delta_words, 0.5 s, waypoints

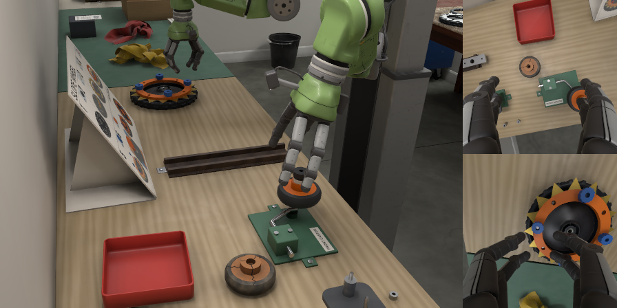R -147 522 1545, -1 100 1, -88 -1 -48, 44, tips 18 -30 147, 18 29 147, -18 25 146, -18 -25 146. L 103 407 725, -31 95 -9, -3 8 100, 126, tips 18 74 147, 18 -74 147, -18 -74 147, -18 74 147. Base. Camera 1438, 1 48 88, 100 -1 0

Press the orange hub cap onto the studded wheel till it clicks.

R left 40 near 20 tipaway 7 ccw 45 tipleft 6 open 24t500488500i500513500m500517501r500483501 L left 1 B499499500
